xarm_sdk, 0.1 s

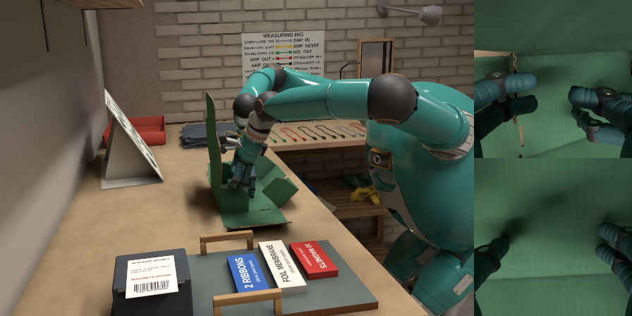R 535 -31 23, 0 -2 -100, 1 -100 2, 84, tips 0 -52 146, 12 50 147, -12 50 147. L 595 84 82, 34 -37 -86, -13 -93 35, 26, tips 0 22 129, 12 -22 131, -12 -21 131. Base. Camera 749 1202 455, -14 -95 -27, -99 16 -3
right.set_servo_cartesian([535.5, -31.3, 23.1, 178.8, 0.0, 0.4])
right.set_gripper_position(569)
right.move_thumb(0.0, -51.6, 145.6)
right.move_index(11.5, 49.9, 146.6)
right.move_middle(-11.5, 49.9, 146.6)
left.set_servo_cartesian([595.3, 84.0, 82.2, 158.1, -21.5, 0.3])
left.set_gripper_position(177)
left.move_thumb(0.0, 21.9, 129.4)
left.move_index(11.5, -21.9, 131.0)
left.move_middle(-11.5, -20.8, 130.8)
base.move(0.0, 0.0, 0.0)

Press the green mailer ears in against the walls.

right.set_servo_cartesian([533.6, -33.1, 39.1, 180.6, -1.0, 0.4])
right.set_gripper_position(427)
right.move_thumb(0.0, -41.6, 140.6)
right.move_index(11.5, 37.9, 138.6)
right.move_middle(-11.5, 37.9, 138.6)
left.set_servo_cartesian([596.7, 84.0, 76.3, 157.8, -21.3, 0.2])
left.set_gripper_position(195)
left.move_index(11.5, -21.8, 130.7)
left.move_middle(-11.5, -26.2, 134.1)
base.move(-0.1, -0.1, 0.0)
